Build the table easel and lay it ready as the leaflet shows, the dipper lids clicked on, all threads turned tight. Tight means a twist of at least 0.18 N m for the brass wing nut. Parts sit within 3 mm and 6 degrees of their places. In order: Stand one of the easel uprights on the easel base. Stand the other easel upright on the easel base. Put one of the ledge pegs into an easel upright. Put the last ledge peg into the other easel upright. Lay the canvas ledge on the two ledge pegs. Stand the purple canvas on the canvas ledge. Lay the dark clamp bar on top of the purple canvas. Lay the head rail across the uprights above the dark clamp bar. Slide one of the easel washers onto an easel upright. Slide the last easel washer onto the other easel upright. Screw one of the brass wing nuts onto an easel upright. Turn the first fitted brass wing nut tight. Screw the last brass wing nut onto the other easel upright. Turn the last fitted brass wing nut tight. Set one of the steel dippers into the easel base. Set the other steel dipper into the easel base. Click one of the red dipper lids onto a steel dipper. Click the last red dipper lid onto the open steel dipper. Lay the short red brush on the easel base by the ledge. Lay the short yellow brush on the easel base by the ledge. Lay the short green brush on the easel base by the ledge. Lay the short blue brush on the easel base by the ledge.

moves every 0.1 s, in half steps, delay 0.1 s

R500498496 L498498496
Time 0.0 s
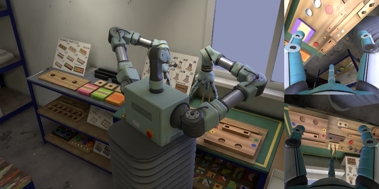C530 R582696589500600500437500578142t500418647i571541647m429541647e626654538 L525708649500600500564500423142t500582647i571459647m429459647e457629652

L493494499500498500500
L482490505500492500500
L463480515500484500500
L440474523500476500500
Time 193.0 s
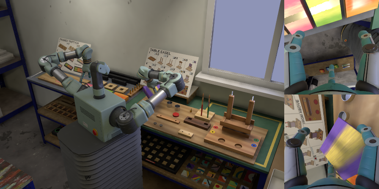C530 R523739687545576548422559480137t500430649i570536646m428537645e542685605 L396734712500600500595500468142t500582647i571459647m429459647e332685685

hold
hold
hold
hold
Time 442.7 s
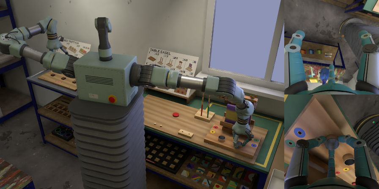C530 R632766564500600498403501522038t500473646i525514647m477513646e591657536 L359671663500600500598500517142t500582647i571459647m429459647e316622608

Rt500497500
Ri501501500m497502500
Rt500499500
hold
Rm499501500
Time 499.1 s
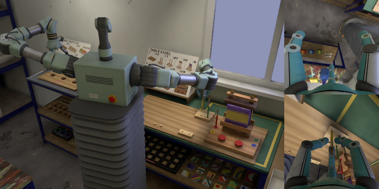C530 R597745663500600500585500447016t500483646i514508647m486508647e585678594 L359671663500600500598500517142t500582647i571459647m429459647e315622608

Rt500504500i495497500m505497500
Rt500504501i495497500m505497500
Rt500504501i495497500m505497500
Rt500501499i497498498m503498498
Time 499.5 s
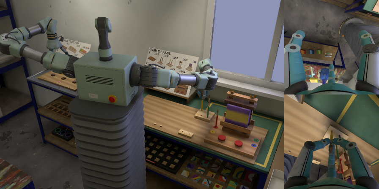C530 R597745663500600500585500447006t500488647i509505648m491505648e585678594 L359671663500600500598500517142t500582647i571459647m429459647e315622608

Rt500505496i492496494m508495494
Rt500510494i487493491m513493491
Rt500511494i486493491m514493491
Ri487493492m513493492
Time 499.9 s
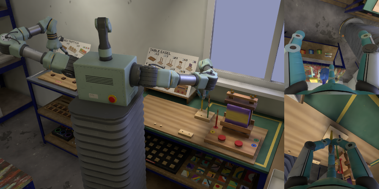C530 R597745663500600500585500447004t500488646i508504646m492504646e585678594 L359671663500600500598500517142t500582647i571459647m429459647e316622608

R499494498
R499490498
R501478497
R501466497
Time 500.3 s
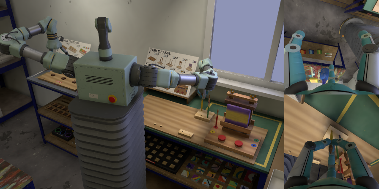C530 R597744663500600500584500447003t500489646i508504646m492504646e585677594 L359671663500600500598500517142t500582647i571459647m429459647e315622608

R501454497
R498446496
R498452496
R500460496e502490499
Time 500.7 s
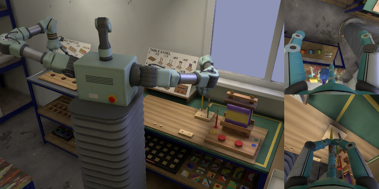C530 R597737663500600500585500447003t500489646i508504646m492504646e587673593 L359671663500600500598500517142t500582647i571459647m429459647e315622608

Re499498503
R499488498
hold
Ri488492492
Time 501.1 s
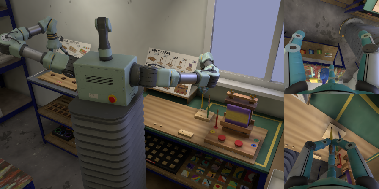C530 R597734663500600500585500447003t500489646i508504646m492504646e587673593 L359671663500600500598500517142t500582647i571459647m429459647e315622608

hold
hold
R497492486
R492488472
R487484450
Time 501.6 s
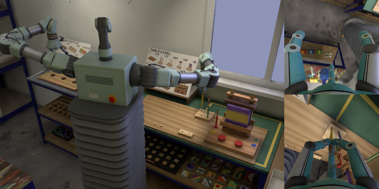C530 R597733661500600500585500447003t500489646i508504646m492504646e588673591 L359671663500600500598500517142t500582647i571459647m429459647e315622608

R481480431499500498500
R479478405498500496500
R478476385498500496500
R481480370498500496500
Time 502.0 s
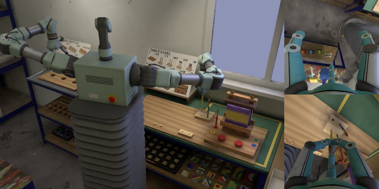C530 R593730648502600499584498447003t500489646i508504646m492504646e592670578 L359671663500600500598500517142t500582647i571459647m429459647e315622608

R486486363496500497500
R496496360495502496500
R505504359495502496500
R517514365495500496500
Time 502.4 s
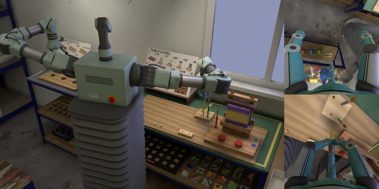C530 R592729626505600498584495446003t500489646i508504646m492504646e594665557 L359671663500600500598500517142t500582647i571459647m429459647e316622608

R525520372495500496500
R531524388495500496500
R532526406
R526522430498500496500
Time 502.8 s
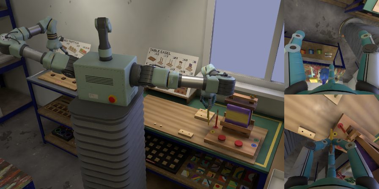C530 R597733607507600496584491446003t500489646i508504646m492504646e593657541 L359671662500600500598500517142t500582647i571459647m429459647e316622608

R521518450
R513508473
hold
R502498495
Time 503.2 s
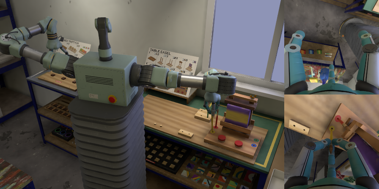C530 R599736601509600495584490446003t500489646i508504646m492504646e592654537 L359671663500600500598500517142t500582647i571459647m429459647e316622608

hold
hold
R499498498m512492492
hold
hold
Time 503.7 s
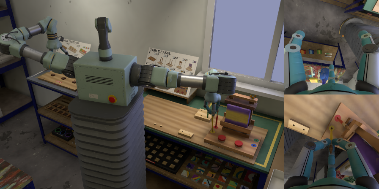C530 R599736600509600495584490446003t500489646i508504646m492504646e592654537 L359671663500600500598500517142t500582647i571459647m429459647e316622608

R500498500
Ri489492493
R501498502
R499498503
hold
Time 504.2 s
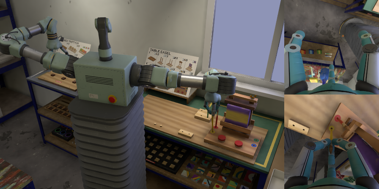C530 R600736601508600495584490446003t500489646i508504646m492504646e592654537 L359671663500600500598500517142t500582647i571459647m429459647e316622608

hold
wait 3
R501500497
R501502497
R501506497
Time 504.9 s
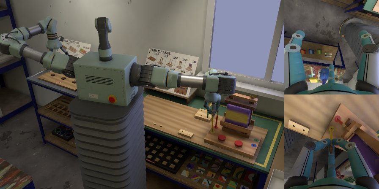C530 R600736601509600495584490446003t500489646i508504646m492504646e592654538 L359671663500600500598500517142t500582647i571459647m429459647e316622608

R501508497
R501508497
R501506497
R498506496
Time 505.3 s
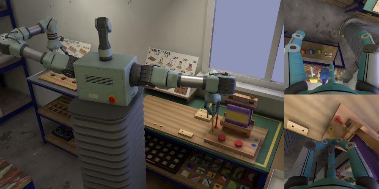C530 R600738601509600495584490446003t500489646i508504646m492504646e592655538 L359671663500600500598500517142t500582647i571459647m429459647e316622608

R498508496
R499510498
R501510497
R501508497
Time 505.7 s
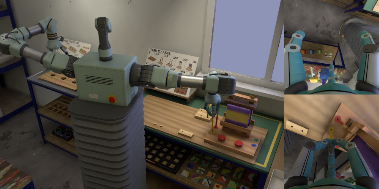C530 R600740601509600495584490446003t500489646i508504646m492504646e592655538 L359671663500600500598500517142t500582647i571459647m429459647e316622608

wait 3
Rt500511494m512492493
hold
hold
R501498497
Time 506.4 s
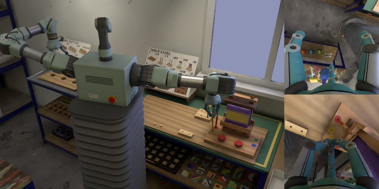C530 R600740601509600495584490446003t500489646i508504646m492504646e592655538 L359671663500600500598500517142t500582647i571459647m429459647e316622608

R503498494
R509500491
R511500487
R513504486
R511508487
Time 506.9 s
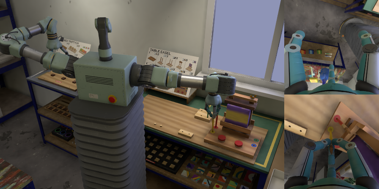C530 R602741600509600495584490446003t500489646i508504646m492504646e592655537 L359671663500600500598500517142t500582647i571459647m429459647e316622608

R507512492
R502514495
R501512497
R499508498
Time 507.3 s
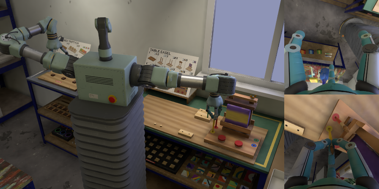C530 R603743598508600495584490446003t500489646i508504646m492504647e592655538 L359671663500600500598500517142t500582647i571459647m429459647e316622608

hold
R499500498t500508496i492493495m510494494
Rt500503499i497498498m503498498
Rt500499500i501500500m499500500
Rt500498500i502501500m498501500
Rt500497500i503501500m497501500
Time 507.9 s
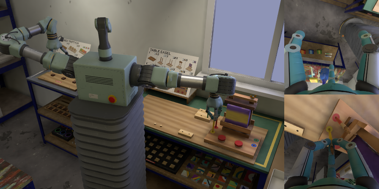C530 R603744598509600495584490446006t500488646i509505647m491505647e592655538 L359671663500600500598500517142t500582647i571459647m429459647e316622608

Rt500496500i503502500m497502500
Rt500493500i507504500m493504500
Rt500495500m494504500
hold
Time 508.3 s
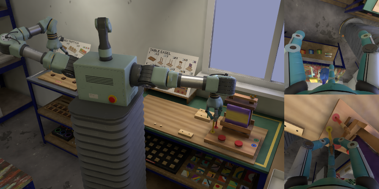C530 R603744598509600495584490446018t500482646i514508646m486508647e592655538 L359671663500600500598500517142t500582647i571459647m429459647e316622608

hold
Rt500500501
hold
hold
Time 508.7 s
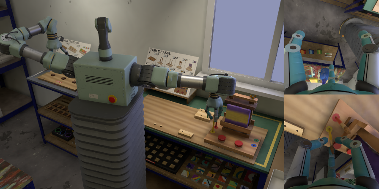C530 R603744598509600495584490446023t500480647i517510647m483510647e592655538 L359671663500600500598500517142t500582647i571459647m429459647e316622608

hold
hold
hold
R499492498
R497484499
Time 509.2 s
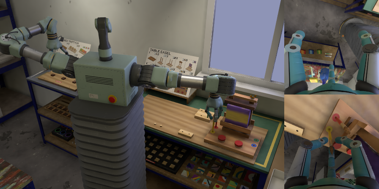C530 R603744598509600495584490446023t500480647i517510647m483510647e592655538 L359671663500600500598500517142t500582647i571459647m429459647e316622608

R497470499
R496456500
R494442501
R492434502
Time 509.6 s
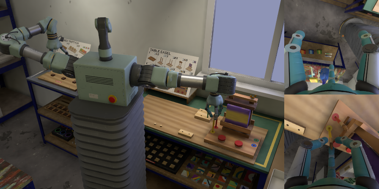C530 R602738599509600495584490446023t500480647i517510647m483510647e592653536 L359671663500600500598500517142t500582647i571459647m429459647e316622608

R492434506500502500500
R491440516500506500500t500498500i501501500m499501500
R488448533501512502500
R486452555502518504500t500499500
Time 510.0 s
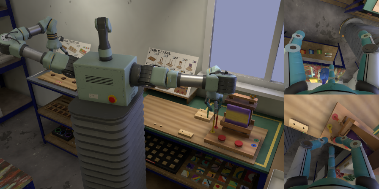C530 R601728601508600495582490444025t500479647i518510647m482510647e592652536 L359671662500600500598500517142t500582647i571459647m429459647e316622608

R482456577503524505500
R477458594505530504500
R476462596505532504500
R477464589505530504500
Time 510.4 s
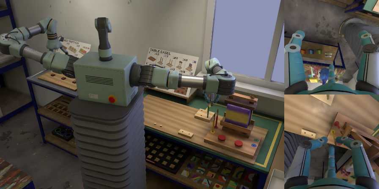C530 R598722615505600496573494432026t500479647i518510647m482511647e594659547 L359671663500600500598500517142t500582647i571459647m429459647e316622608

R483472570504522503500
R486480550504516503500
R492488527
hold
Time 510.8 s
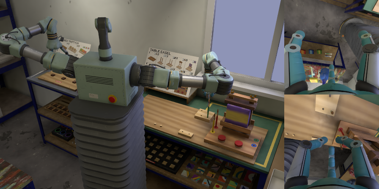C530 R596718625503600498565496424026t500479647i518510647m482511647e594663556 L359671663500600500598500517142t500582647i571459647m429459647e316622608

R499496503500502500500
hold
hold
R499498498
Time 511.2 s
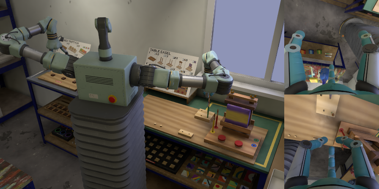C530 R596718626503600497565496424026t500479647i518510647m482511647e594663557 L359671663500600500598500517142t500582647i571459647m429459647e316622608

B499496503
B497484512
B494470524
B492461531
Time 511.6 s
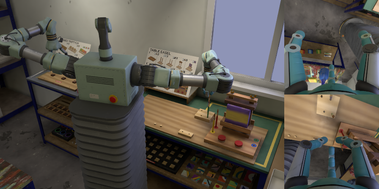C530 R597717629504600497567495426026t500479647i518510647m482511647e600663559 L359672658501600499598499521142t500582647i571459647m429459647e320622600

B492459531
B493466525
B496481515
hold
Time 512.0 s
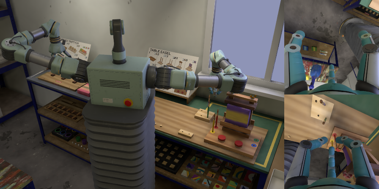C530 R609719630502600498572497431026t500479647i518510647m482511647e613663563 L371669641499600501596501528142t500582647i571459647m429459647e330622584

hold
hold
hold
hold
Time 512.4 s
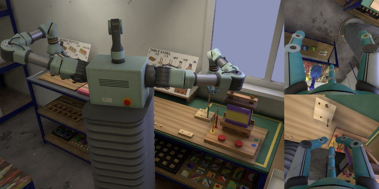C530 R604717633504600497573495431026t500479647i518510647m482511647e612663564 L365672644501600500596499528142t500582647i571459647m429459647e329622584

hold
hold
hold
hold
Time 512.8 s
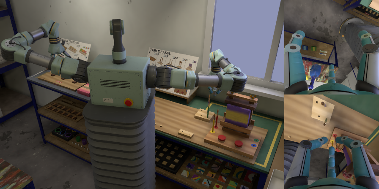C530 R607718631503600498572497431026t500479647i518510647m482511647e613663563 L368670642500600500596500528142t500582647i571459647m429459647e330622584

hold
hold
hold
R499504503501504502500
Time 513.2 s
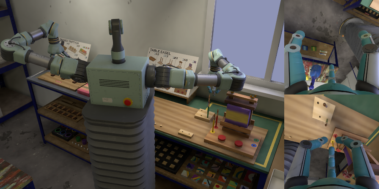C530 R606718632503600498573496431026t500479647i518510647m482511647e612663563 L367671643500600500596500528142t500582647i571459647m429459647e330622584

R496510514501508502500
R492522524502512504500
R490534532504516503500
R488544533504518503500
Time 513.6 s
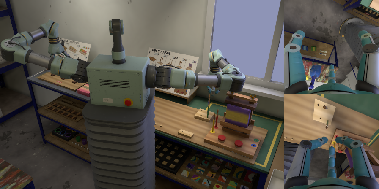C530 R605721635502600498569498427026t500479647i518510647m482511647e612666566 L368671643500600500596500528142t500582647i571459647m429459647e330622584

R487548532504518503500
R491544525504516503500
R494536514
R498522505501506502500
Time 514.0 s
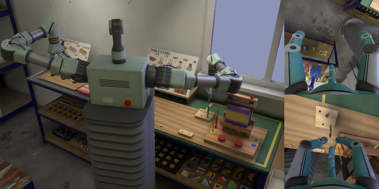C530 R604729640500600500562500421026t500479647i518510647m482511647e611670570 L367671643500600500596500528142t500582647i571459647m429459647e330622584

hold
hold
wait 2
R497504499
R496512500
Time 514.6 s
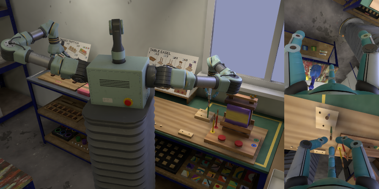C530 R604730641500600500561500421026t500479647i518510647m482511647e610671570 L367671643500600500596500528142t500582647i571459647m429459647e330622584

R496528500502502499500
R497540499
R497550499
R499552498
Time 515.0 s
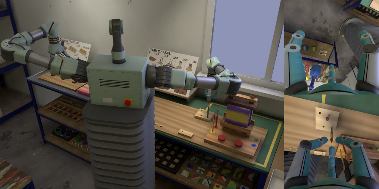C530 R603735641500600500560500420026t500479647i518510647m482511647e610674571 L367671643500600500596500528142t500582647i571459647m429459647e330622584

R499550498
R499542498
R499528498
R499516498
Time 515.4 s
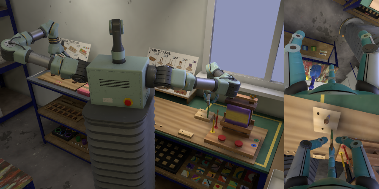C530 R603744641500600500560500420026t500479647i518510647m482511647e609677571 L367671643500600500596500528142t500582647i571459647m429459647e330622584

hold
hold
hold
Rt500505500i496498500m504497500
Rt500506500i496497500m505497500
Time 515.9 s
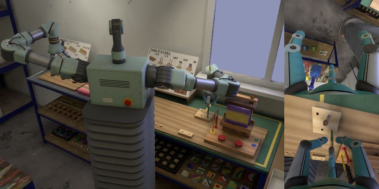C530 R603745641500600500560500420026t500479647i518510647m482511647e609677571 L367671643500600500596500528142t500582647i571459647m429459647e330622584

Rt500506500i496497500m505497500
Rt500506500i495497500m505497500
Rt500506500i495498500m505497500
Rt500506500i495497500m505497500
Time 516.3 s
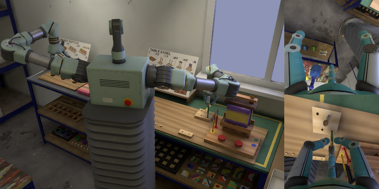C530 R603745641500600500560500420011t500487647i513507647m488507647e609677571 L367671643500600500596500528142t500582647i571459647m429459647e330622584

Rt500506500i495497500m506497500
Rt500502499i498499499m503499499
Rt500505496i493496495m508496495
Rt500509494i488493492m512492491
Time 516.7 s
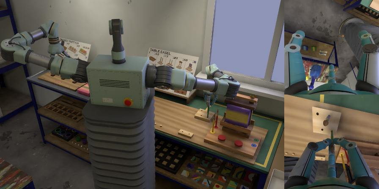C530 R603745641500600500560500420005t500491647i510506647m491505647e609677571 L367671643500600500596500528142t500582647i571459647m429459647e330622584

Rt500511494i485492491m514491490
R499496498m514492491
R499490498m513493492
R499478498
